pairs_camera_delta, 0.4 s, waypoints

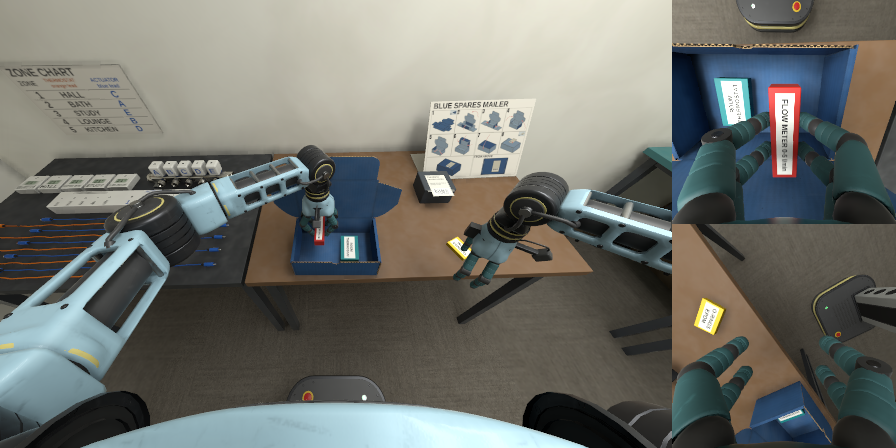R 317 96 530, 0 61 79, -50 68 -53, 73, tips 19 -44 131, 19 45 131, -19 44 131, -19 -44 131. L -47 10 660, -1 62 78, -100 -1 -1, 22, tips 19 20 131, 19 -19 131, -19 -18 131, -19 20 131. Base. Head 0 52. Camera 1471, 0 -62 -79

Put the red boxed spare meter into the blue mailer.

R: position x=+1 y=+0 z=+0 grip=+1 thumb thumb_x=+0 thumb_y=-1 thumb_z=+0 ring ring_x=+0 ring_y=-1 ring_z=+0 | L: position x=+1 y=+27 z=+34 rotation rx=+0.3 ry=+0.2 rz=-0.2 grip=-15 thumb thumb_x=+0 thumb_y=-12 thumb_z=-4 index index_x=+0 index_y=+20 index_z=-8 middle middle_x=+0 middle_y=+19 middle_z=-8 ring ring_x=+0 ring_y=-19 ring_z=-8 | base forward=+0 left=+0 turn_left=+0.0
